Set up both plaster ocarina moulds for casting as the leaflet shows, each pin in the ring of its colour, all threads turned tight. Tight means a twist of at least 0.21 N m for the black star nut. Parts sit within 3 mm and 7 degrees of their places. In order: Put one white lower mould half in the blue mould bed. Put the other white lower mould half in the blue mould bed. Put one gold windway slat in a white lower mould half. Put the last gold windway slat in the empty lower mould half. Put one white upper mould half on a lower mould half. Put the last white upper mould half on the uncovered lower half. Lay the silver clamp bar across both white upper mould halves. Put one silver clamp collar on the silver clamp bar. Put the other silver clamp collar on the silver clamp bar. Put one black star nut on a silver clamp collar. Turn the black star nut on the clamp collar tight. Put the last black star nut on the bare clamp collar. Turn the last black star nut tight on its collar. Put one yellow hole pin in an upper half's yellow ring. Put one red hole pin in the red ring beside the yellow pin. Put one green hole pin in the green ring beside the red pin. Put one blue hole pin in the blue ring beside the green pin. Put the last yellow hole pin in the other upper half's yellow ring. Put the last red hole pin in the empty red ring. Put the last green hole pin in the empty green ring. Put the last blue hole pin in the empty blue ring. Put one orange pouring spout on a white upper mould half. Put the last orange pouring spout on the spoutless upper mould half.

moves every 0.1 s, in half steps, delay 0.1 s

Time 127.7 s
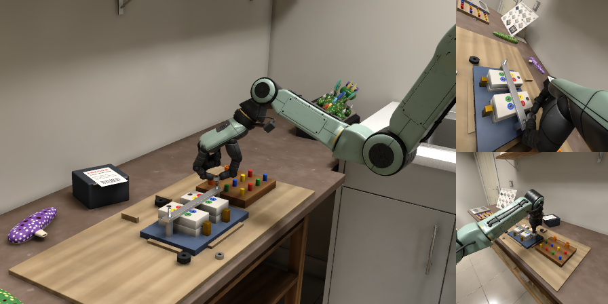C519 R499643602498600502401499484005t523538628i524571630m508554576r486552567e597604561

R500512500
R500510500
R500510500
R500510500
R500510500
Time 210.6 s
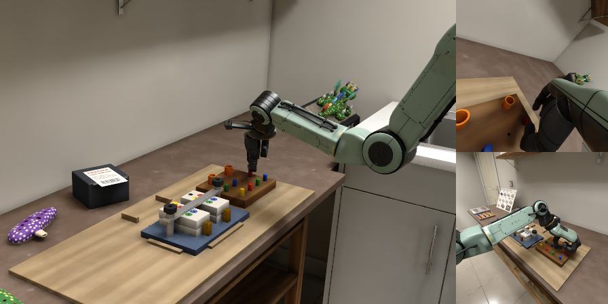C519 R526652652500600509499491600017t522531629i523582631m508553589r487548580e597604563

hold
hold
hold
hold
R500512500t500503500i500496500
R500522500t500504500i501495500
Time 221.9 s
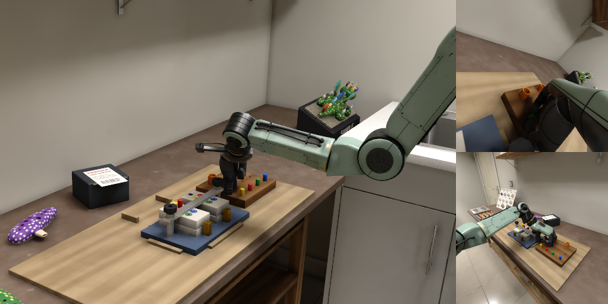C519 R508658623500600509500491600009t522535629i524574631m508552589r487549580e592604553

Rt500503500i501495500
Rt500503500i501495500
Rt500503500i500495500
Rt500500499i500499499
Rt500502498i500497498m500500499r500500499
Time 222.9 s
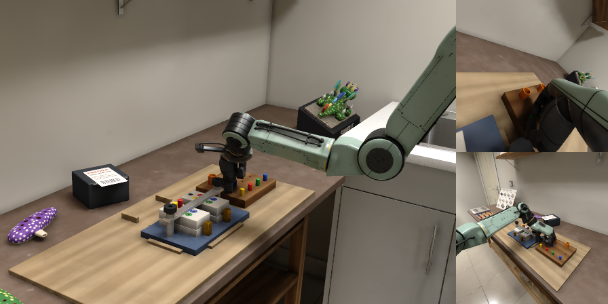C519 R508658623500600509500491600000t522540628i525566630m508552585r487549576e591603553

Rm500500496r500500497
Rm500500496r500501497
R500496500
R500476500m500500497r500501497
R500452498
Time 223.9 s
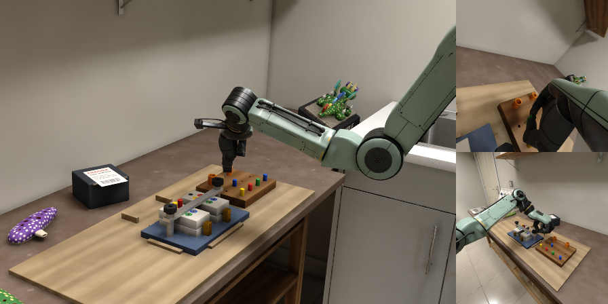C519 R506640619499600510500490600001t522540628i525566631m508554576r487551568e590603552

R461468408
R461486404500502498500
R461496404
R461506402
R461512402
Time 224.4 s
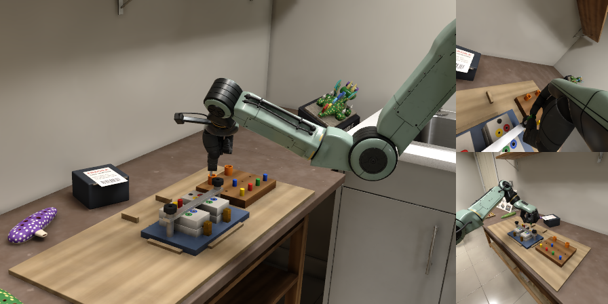C519 R496632594500600510501490600001t522540628i525566631m508554575r487552568e582600544

R461522404498502500500
R464530412
R470536431
R481538456
R492530479
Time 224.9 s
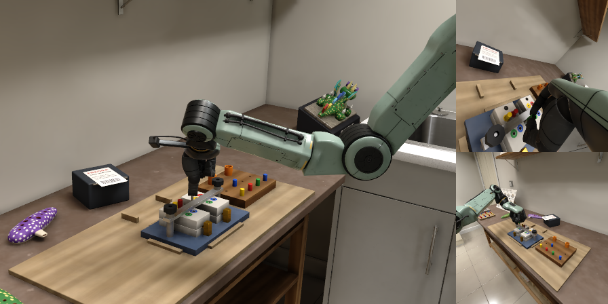C519 R486639569500600510502490600001t522540628i525566631m508554575r487552568e575596535

R499520494
R502512500
R500510500498500500500
R500510500
R500508502
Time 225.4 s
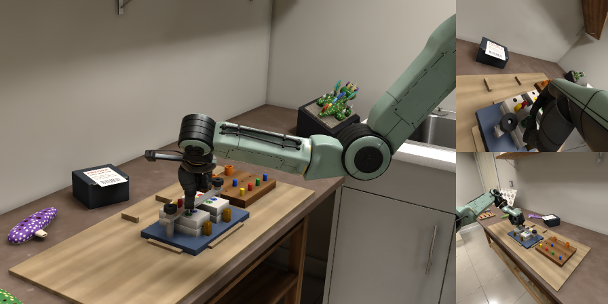C519 R485645566500600509502491600001t522540628i525566631m508554575r487552568e574596534

hold
hold
hold
R500508498
R500518500
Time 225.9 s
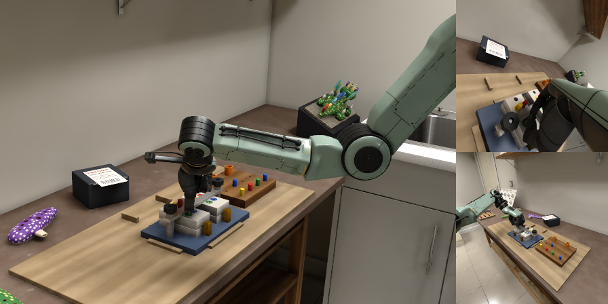C519 R485646566500600508502492600001t522540628i525566631m508554575r487552568e575596534

R500520500
R500516500
R500510500
hold
hold
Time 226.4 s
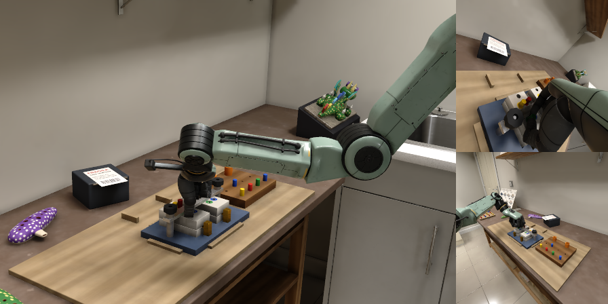C519 R485650566500600508502492600001t522540628i525566631m508554575r487552568e575596534

R500500500
hold
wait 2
Rt501505498i501495497
Rt500501500i500499500
Rt500499500i500501500
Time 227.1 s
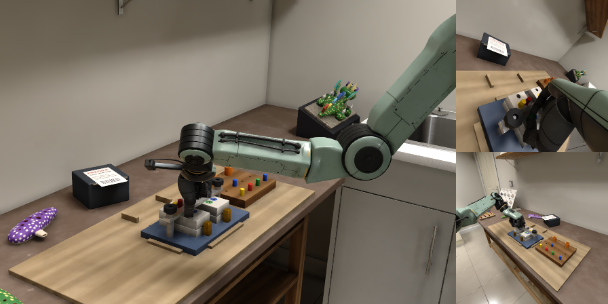C519 R485650566500600508502492600001t522540628i525566631m508554575r487552568e575596534

hold
Rt500499500i500501500
Ri500501500
Rt500496500i499505500
Rt500492499i498512499m500499506r500498505
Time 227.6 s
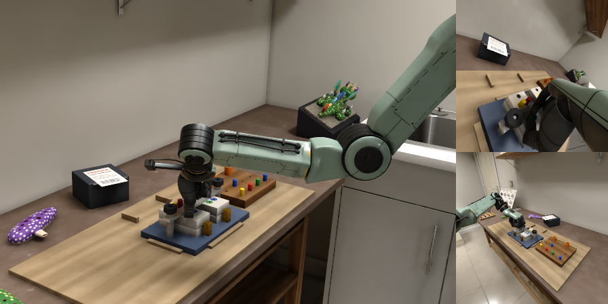C519 R485650566500600508502492600004t522537629i525567631m508554575r487552568e575596534

Rt501490500i498517499m500498509r500499506
Rt501494500i499511500m500498509r500499506
Rt500499500i499504500m500500507r500499506
Rt500502500i500499501m500501505r500498505
Rt500503500r500498504
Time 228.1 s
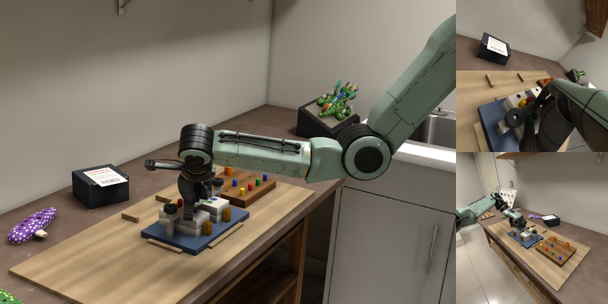C519 R485650566500600508502492600020t523528629i523583630m508552585r487550575e575596534

Rm500500502
R500496500r500500502
R500484500r500500501
R505470507
R513460527500504500500
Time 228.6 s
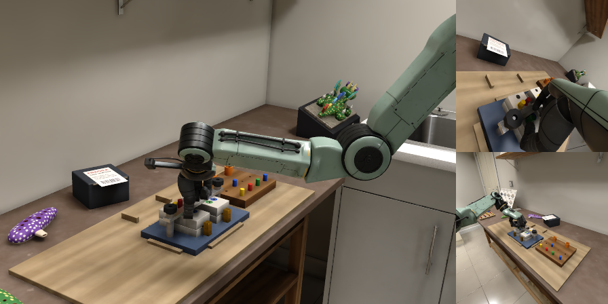C519 R485648566500600508502492600017t522531629i523582631m508552589r487549580e575596534

R524458552500508500500
R532466573500510500500
R538478586500512500500
R541488592500514498500
R541496592502514498500
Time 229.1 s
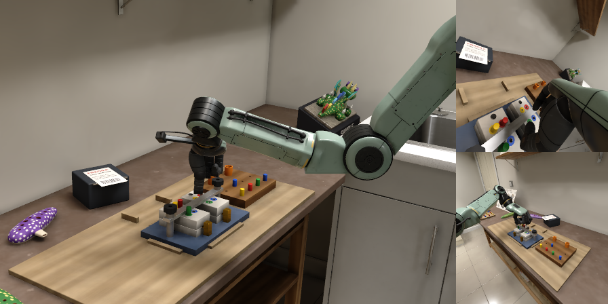C519 R492639582500600508509492599017t522531629i523582631m508552589r487548580e578598540

R539500592502512500500
R539504592502512500500
R541510592502514500500
R540516590502514500500
R540522588502514500500
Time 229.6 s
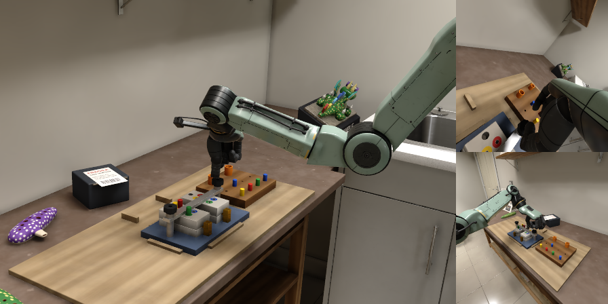C519 R503639608502600508522492597017t522531629i523582631m508552589r487548580e581599550

R538528586502512500500
R535538581502512500500
R530546567502510500500
R517544540
R508534517502502502500
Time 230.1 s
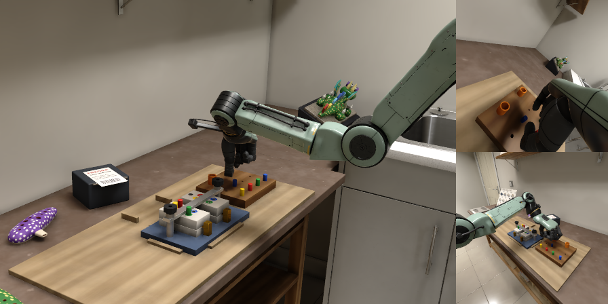C519 R513648630503600508533491594017t522531629i523582631m508552589r487548580e583598559

R502516504
hold
R498500500500500500500
hold
R500500500
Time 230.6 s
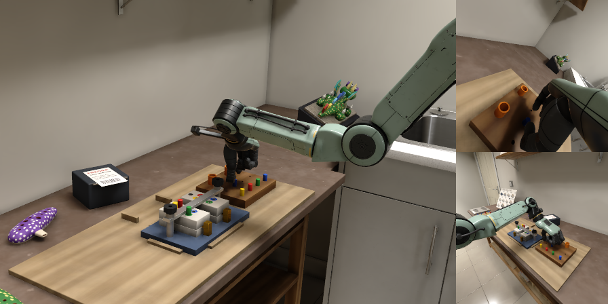C519 R514653633503600508534491594017t522531629i523582631m508552589r487548580e583598560

hold
hold
hold
R500510500t500502500i501497500
R500520500t500505500i501495500
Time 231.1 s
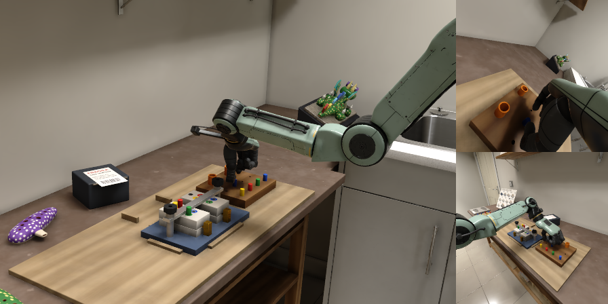C519 R514653633503600508534491594017t522531629i523582631m508552589r487548580e583598560

R500524498i501495500
R500520498i500495500
R500512500i500495500
Rt499501500i500495500
Rt500502500i501495500
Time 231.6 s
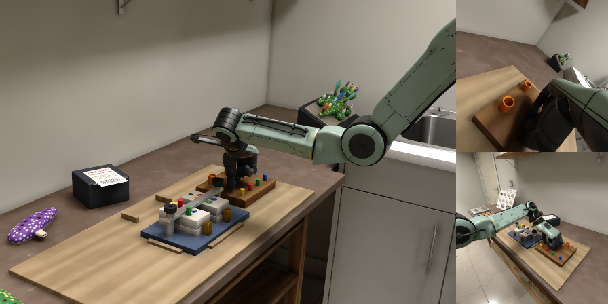C519 R514658632503600508534491594008t523536629i524574631m508552589r487548580e583598560

R502500500t500503500i501495500
Rt500504500i501495500
Ri500495500
Rt500499500i500499500
Rt500502499i500497498r500500499
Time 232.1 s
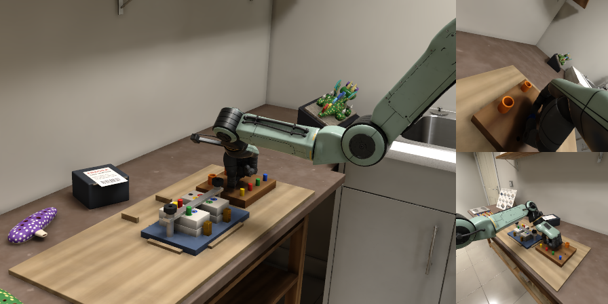C519 R514658632503600508534491594001t522539629i524568632m508552589r487548580e583598560

Rt501505497i501495496m500500497r500500496
Rt501508496i501493496m500500496
Rr500500496
Rt501508497i501493497m500500496r500500497
Rm500500496r500500497
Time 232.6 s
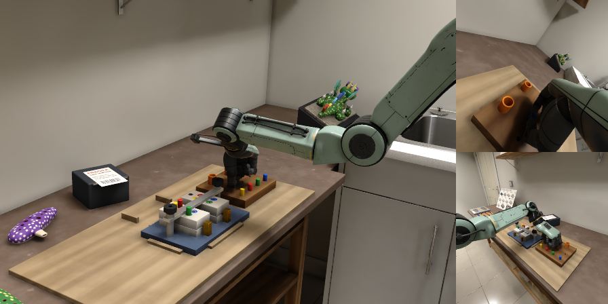C519 R514658632503600508534491594000t522540628i525566630m508552585r487549575e583598560

Rm500500496r500500497
R500496500m500500496r500501497
R500476500
R498452498500498500500m500500496r500501497
R494432487500494500500
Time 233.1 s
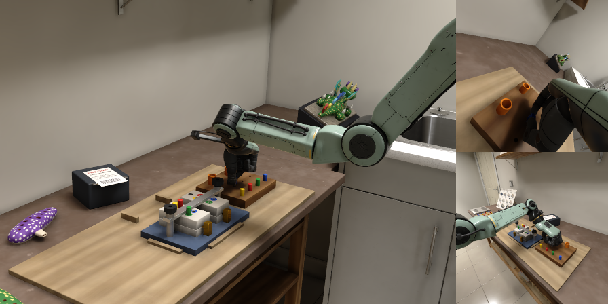C519 R514655632503600509534491594000t522540628i525566630m509552579r487549571e583598560

R489424471500488500500
R476430446500478498500m500502498r500501498
R465444423500470498500
R462460410500466500500
R459474402500462500500
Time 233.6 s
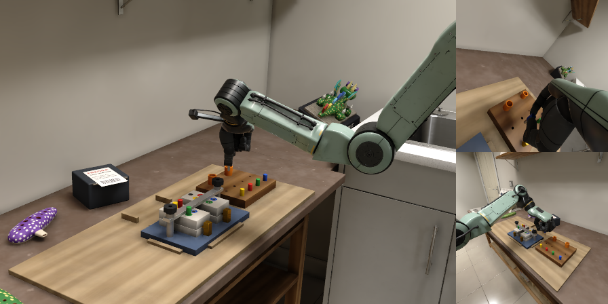C519 R508636619501600509515491598001t522540628i525566630m508554575r487551567e585600554

R458486400498460498500
R456494400498460498500
R456502400498460500500
R456508400498460500500
R457518402498460500500
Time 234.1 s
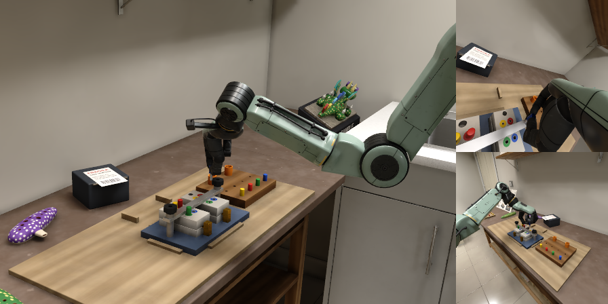C519 R496634591499600509478491597001t522540628i525566630m508554575r487551567e589604544

R459524406498462500500
R467532425498470502500
R478538450498480502500
R491534475498490500500
R497520492
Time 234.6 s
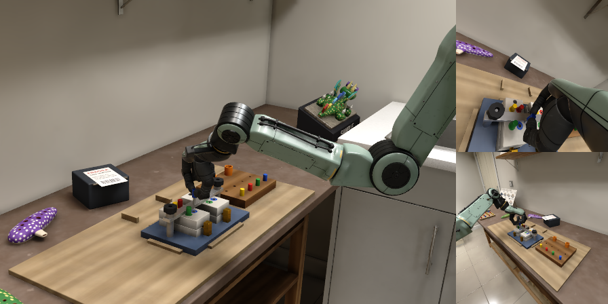C519 R488642571497600508452491587001t522540628i525566630m508554575r487551567e592605538

R500514500
R500510502
R500508502
R500508500
hold
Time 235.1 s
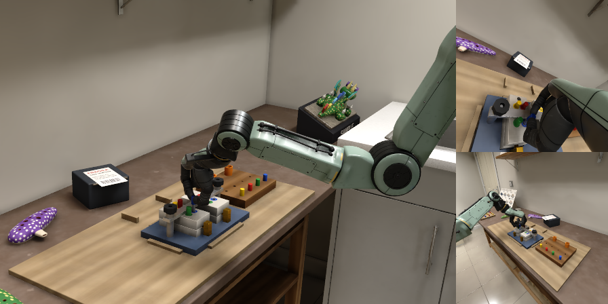C519 R488645571496600507452492587001t522540628i525566630m508554575r487551567e593606538

hold
hold
R500508500
R500518500
R500520500
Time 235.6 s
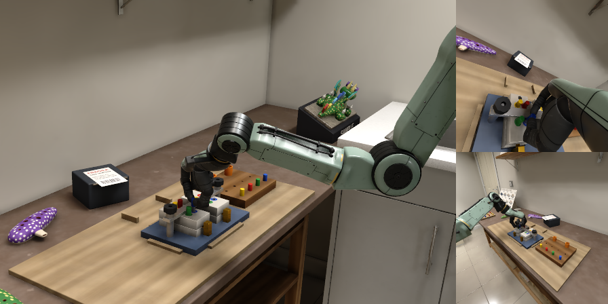C519 R488647571496600507452492587001t522540628i525566630m508554575r487551567e593606538

R500516500
R500510500
hold
hold
Rt501504499i501496499
Rt500499500i500499500
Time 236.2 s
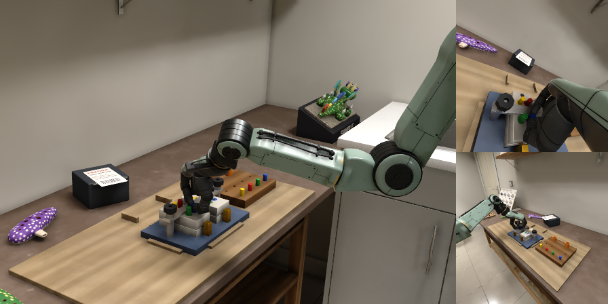C519 R487650571496600507452492587001t522540628i525566630m508554575r487551567e593606538

Ri500501500
hold
Rt500500499i500502500
Rt500499499
Rt500495501i499506500m500500501r500500501
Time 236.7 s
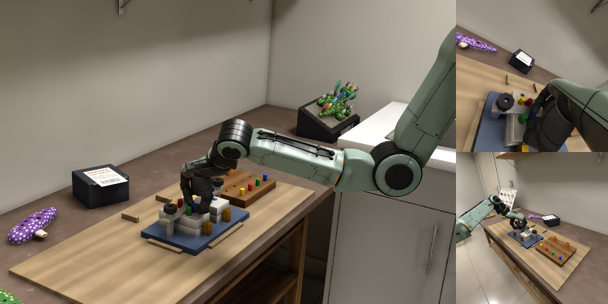C519 R487650571496600507452492587003t522538628i525567630m508554575r487551567e593606538

Rt501490502i498513500m500499506r500498506
Rt500490502i497517500m500499507r500499506
Rt501496499i498515500m500500507r500499507
Rt500501499i498510500m499500507r500499507
Rt500503499i499501500m499499506
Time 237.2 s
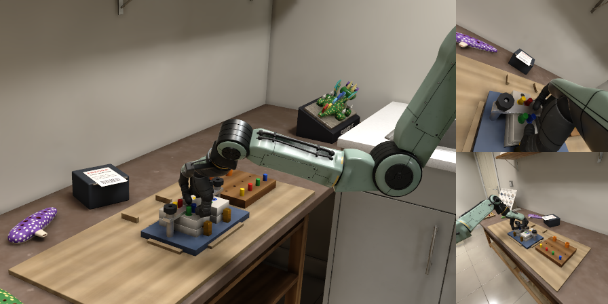C519 R487650571496600507452492587022t522528629i523584630m508553582r487549574e593606538

Rt500502500i501495501m500499505
Ri501494501r500500501
Ri500495500r500500501
Ri500497500
hold
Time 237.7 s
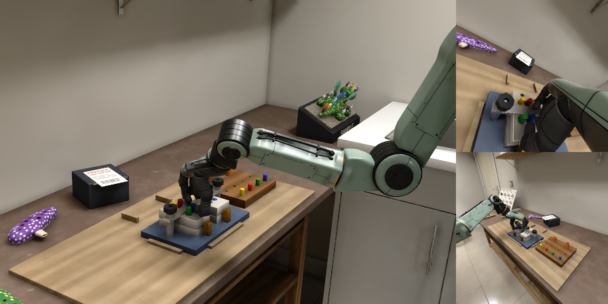C519 R487650571496600507452492587017t522531629i523582630m508552589r487548579e593606538

hold
R500494500
R500482500
R508466513500502500500
R524454534500506500500i500501500
R541458556500512500500
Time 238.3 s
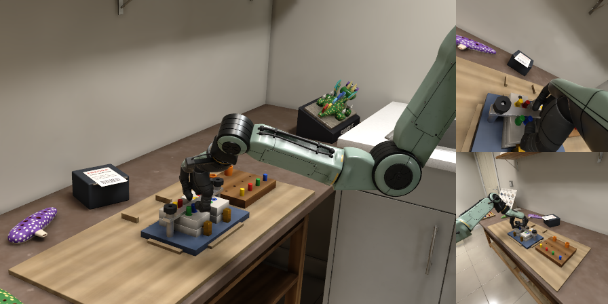C519 R488646572496600508452492588016t522531629i523581630m508552589r487548580e593606538

R553474577500516500500
R558488588500518500500
R561498590502518500500
R560510588502518500500
R560518586502518500500
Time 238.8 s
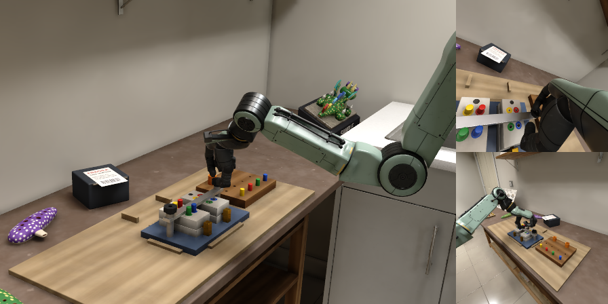C519 R502639593497600508466491594017t522531629i523582630m508552589r487548580e600608543

R558528584502518498500
R555540580502518498500
R543546563502514500500
R526548537502508500500
R512536515
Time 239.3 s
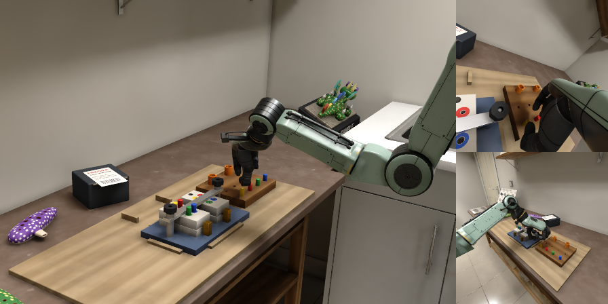C519 R517648615498600508481492598017t522531629i523582630m508552589r487548580e606609547

R502516504
hold
hold
hold
hold
R500510500t500503500i500497500
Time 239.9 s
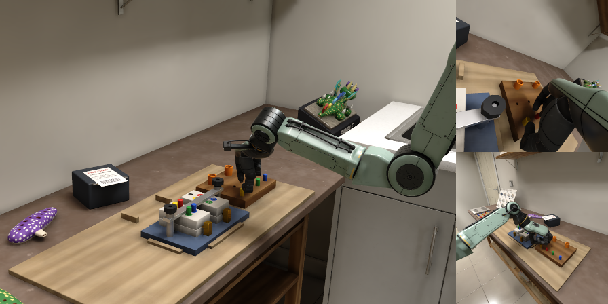C519 R519653617499600509482491598017t522531629i523582630m508552589r487548580e607610547

R500522498500502500500t500505500i501495500
R500526498
R500522500i501495500
Ri500495500
Rt500501500i500495500
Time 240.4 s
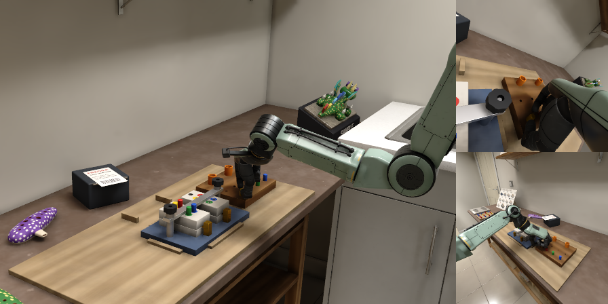C519 R519658617499600509483491598009t522536629i524576630m508552589r487548580e607610547

R500500500t500502500i500495500
Rt500503500i501495500
Rt500503500i501495500
Rt500503500i501495500
Rt500501500i499500500
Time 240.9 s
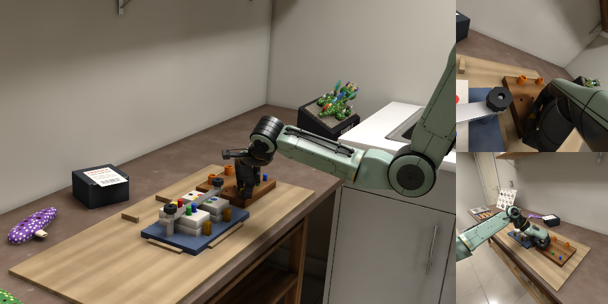C519 R519658617499600509483491598003t522539629i525569631m508552589r487548580e607610547

Rt500502499i500498499r500500499
Rt501505497i501495497m500500496r500500497
Rt501507496i502492495r500500496
Ri501493496m500500496
Rt500508497i501492496m500500496r500500496
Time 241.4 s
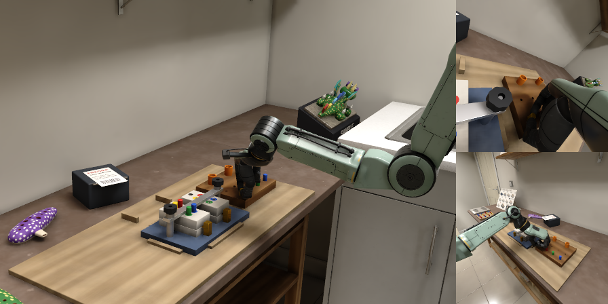C519 R519658617499600509483491598000t523540628i525567630m508553586r487548577e607610547

Ri501492497m500500496
Rm500500496r500500497
R500496500t501507497m500500496r500501497
R500476500
R498450498m500500497r500501497
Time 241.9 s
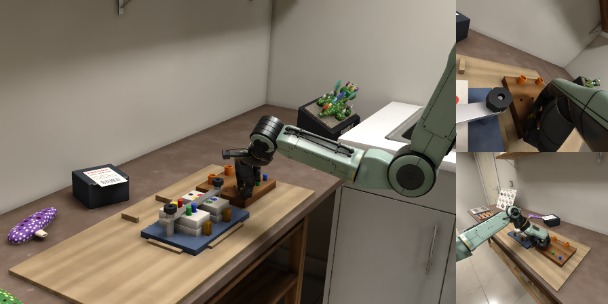C519 R519658617499600509483491598000t522541628i525567631m508553580r487548572e607610547

R491430493500496500500
R480422484500494500500m500501497r500501497
R462426468498488500500
R442436450498482500500
R427454440500478500500r499502499
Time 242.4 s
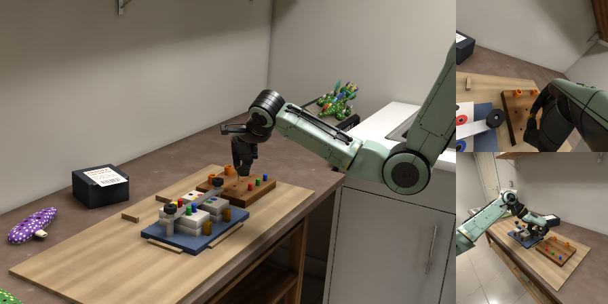C519 R514640613498600509478491597000t522541628i525567631m508554576r487550568e603609548

R422476434500476498500
R420500433498476498500
R422520436498476500500
R442540452498480502500
R464552468498488502500
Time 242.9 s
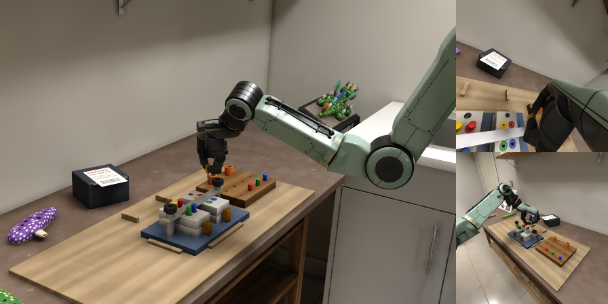C519 R493636595497600508457491590000t522541628i525567631m508554576r486552567e592605546

R484540486500494502500
R496520496
hold
hold
hold
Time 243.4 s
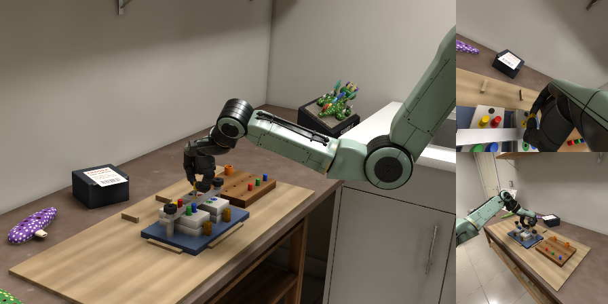C519 R488644591496600508452491587000t522541628i525567631m508554576r486552567e592605544

hold
hold
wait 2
R500508500
R500514500498502500500
R500510500
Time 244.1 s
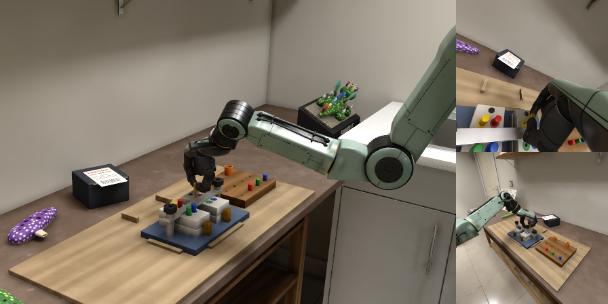C519 R488645591496600508452491587000t522541628i525567631m508554576r486552567e592605544

R500502500500500500500
hold
hold
R500508500
R500518500
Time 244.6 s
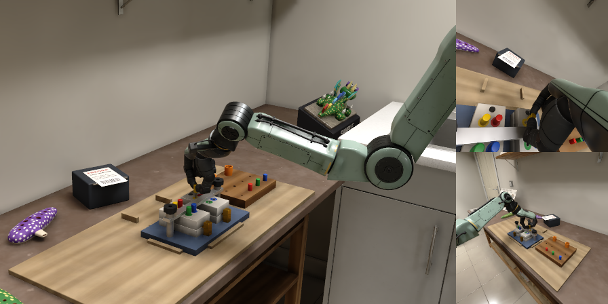C519 R488646591496600507452492587000t522541628i525567631m508554576r486552567e592605544

R502520500
R500516502
R500510502
hold
Rt502507498i502492495
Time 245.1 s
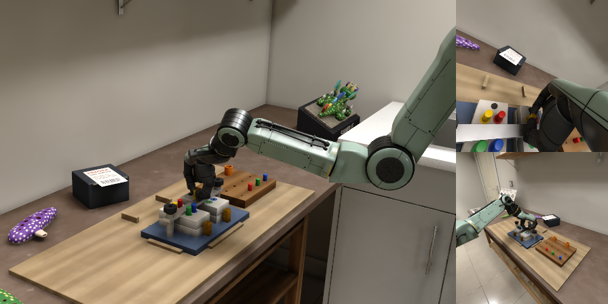C519 R488650591496600507452492587000t522541628i525566631m508554576r486552567e592605544

hold
Rt501505499i501494497
Rt500502499i500498499
Rt499500500i499500500
Rt500499500i500501500
